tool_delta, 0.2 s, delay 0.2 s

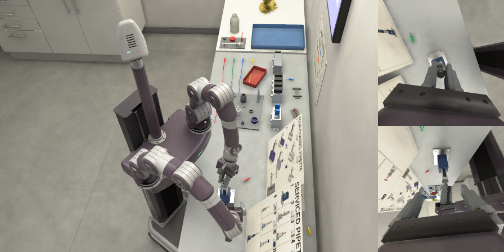R 34 1455 741, 0 66 75, -100 1 0, 94. L 15 1513 901, -22 94 -25, -74 0 67, 22. Base. Camera 1707, -8 76 64, 99 10 0

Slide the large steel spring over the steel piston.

R500500500500500500500 L499500505500500500498 B500500500
